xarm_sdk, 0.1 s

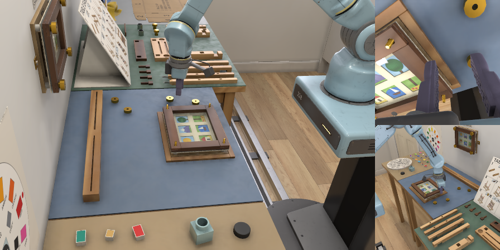R 552 -117 73, 0 0 -100, -29 -96 0, 34. Base. Camera 718 887 640, -16 -81 -56, -99 16 6
arm.set_servo_cartesian([551.8, -116.9, 73.3, 179.9, 0.2, -17.0])
arm.set_gripper_position(405)
base.move(0.0, 0.0, 0.0)

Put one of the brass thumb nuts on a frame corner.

arm.set_servo_cartesian([565.9, -151.2, 64.8, 180.1, -0.1, -4.1])
arm.set_gripper_position(411)
